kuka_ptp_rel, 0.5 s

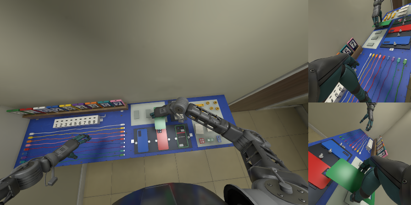R joints 19 41 -50 111 61 -58 -44, 385 -71 100, 9 2 -100, 4 100 2, 72, tips 15 2 125, 24 89 126, 6 89 126, -10 41 61. L joints 30 114 -87 130 -7 4 69, 252 414 156, 0 0 -100, -82 57 0, 96, tips 15 12 123, 21 -106 124, 4 -106 125, -13 -107 122. Torso joints 538. Base. Head -9 69. Camera 215 -8 818, 36 -5 -93, -15 -99 0

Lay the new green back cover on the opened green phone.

R: PTP_REL {A1 -14.72, A2 21.73, A3 4.77, A4 13.74, A5 6.12, A6 12.58, A7 -4.18}
R: GRIP(57.0)
